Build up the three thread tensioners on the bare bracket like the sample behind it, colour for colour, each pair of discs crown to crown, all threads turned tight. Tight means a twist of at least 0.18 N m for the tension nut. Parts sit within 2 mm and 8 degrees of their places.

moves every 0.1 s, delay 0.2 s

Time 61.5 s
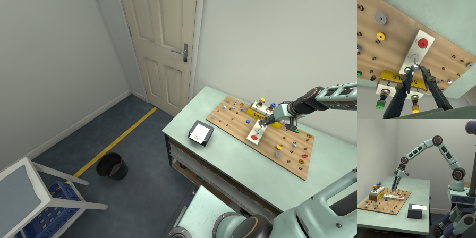C551 R625636355500595533400500500030e591519270

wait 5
R500501499
R499503498
R499505498
R499506499
R500506500
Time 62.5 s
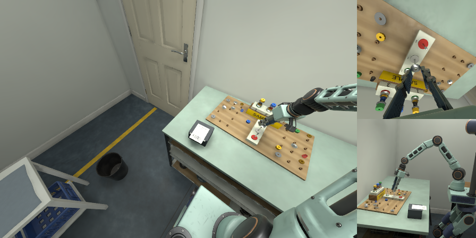C551 R625637355500594533400500500030e592519270

R500506500
R500506500
R500506500
R500506500
R500506500
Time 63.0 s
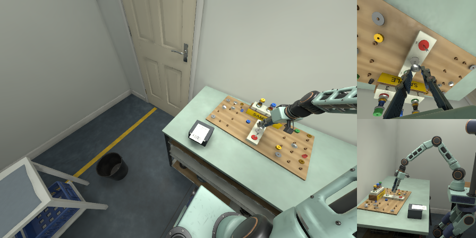C551 R624640355500594533400500500030e593520271

R500505500
R500505500
R500506500
R500506500
R500506499
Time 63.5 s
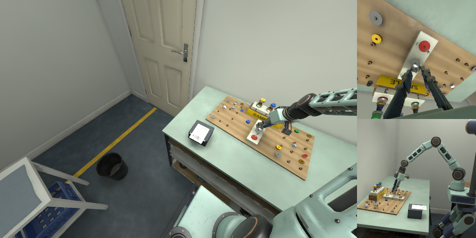C551 R624643355500594533400500500030e594522272

R500505499
R500505500
R500506500
R500506500
R500506500
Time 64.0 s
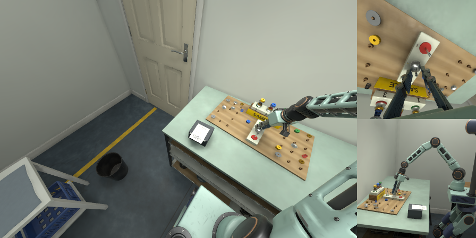C551 R624646355500594533400500500030e595523273

R500505500
R500505500
R500503500
hold
hold
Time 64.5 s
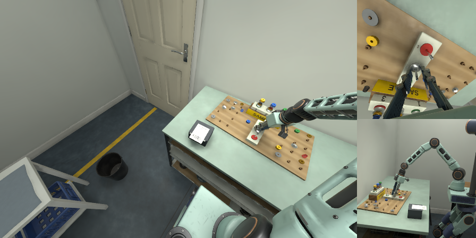C551 R624649355500595533400500500030e596524274

R500500500500500499511
hold
hold
hold
hold
hold
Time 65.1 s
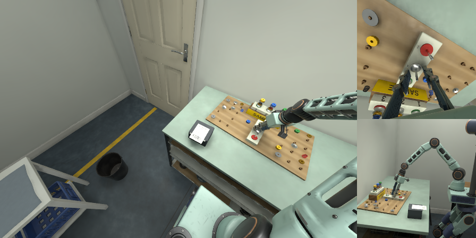C551 R624649355501594533400501500041e596524274

R500491504
R499481509
R496477522
R494478534501500501489
R493481543502500501500
R493485544502500500500
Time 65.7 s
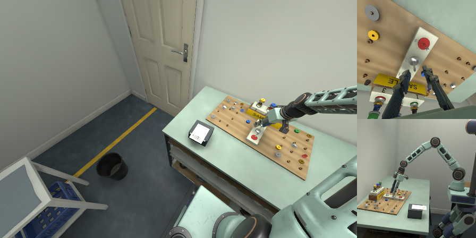C551 R624642360501594533400501500041e593523275

R492489546502500500500
R492492547502500500500
R493494547503500499500
R492496547
R492499547503500500500
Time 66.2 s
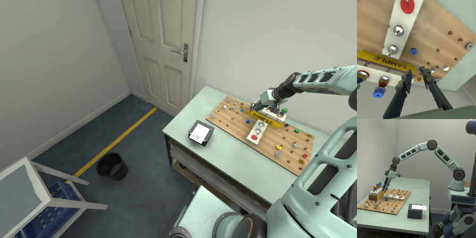C551 R619634384499594535400500500030e590530287

R493503547
R493508546503500500500
R492512545
R494520541503500499500
R496527535
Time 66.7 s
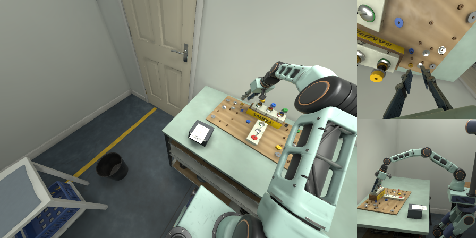C551 R615635410499592539400499499030e586548304

R498528523
R500524511
R501513504
R501506502
R500501501
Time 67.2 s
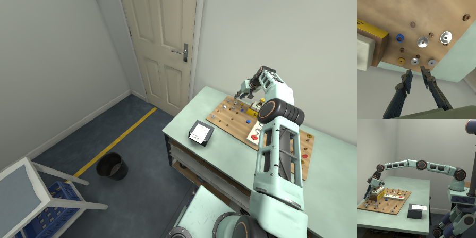C551 R612648425500591540400500499030e582574315

hold
hold
hold
hold
hold
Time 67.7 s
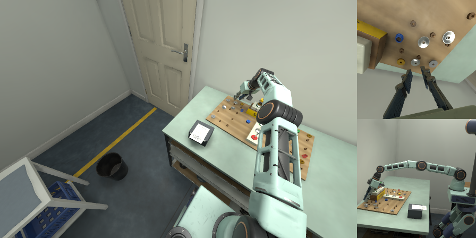C551 R612649425500591541400500499030e582574315

hold
R499507500
R497514500
R498515500500501499500
R500511500
R500508500
R500507500500501500500
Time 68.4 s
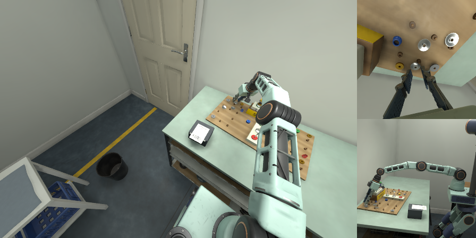C551 R612654425501591541400501500030e582575315

R500505500500507500500
R500505500500514500500
R500505500500518500500
R500505499499518501500
R500505499499518501500
